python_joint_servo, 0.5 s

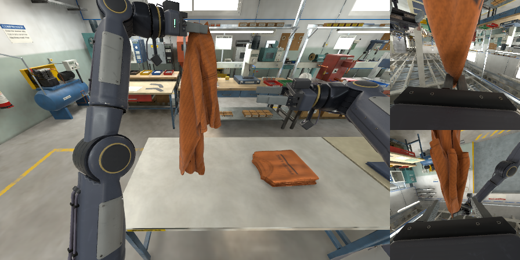R joints -16 6 -34 73 70 91 -84, 464 -206 1462, 34 94 -7, -94 34 1, 78. L joints -27 42 1 2 30 75 146, 557 -22 1627, 46 -89 -8, 89 46 2, 8. Torso joints 578. Base. Head 0 35. Camera 61 -1 1609, 82 0 -58, 0 -100 0
right.servo_j([-0.276, 0.107, -0.589, 1.268, 1.223, 1.583, -1.463])
right.gripper.move(0.078)
left.servo_j([-0.471, 0.731, 0.024, 0.030, 0.531, 1.312, 2.550])
left.gripper.move(0.008)
torso.move(0.578)
base.move(0.000, 0.000, 0.000)
head.move(0.000, 0.612)

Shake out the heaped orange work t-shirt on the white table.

right.servo_j([-0.273, 0.291, -0.529, 0.992, 1.339, 1.613, -1.333])
right.gripper.move(0.061)
left.servo_j([-0.472, 0.745, 0.024, 0.000, 0.531, 1.328, 2.557])
left.gripper.move(0.005)
